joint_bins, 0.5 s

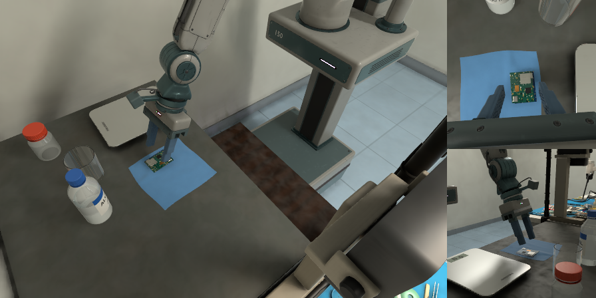R joints -10 53 -6 95 22 9 -19, 690 62 49, 40 3 -92, 10 -99 2, 54. Torso joints 527. Camera 839 505 588, -40 -50 -77, -80 60 2

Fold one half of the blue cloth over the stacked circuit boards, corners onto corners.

84 145 95 88 127 199 169 57 128
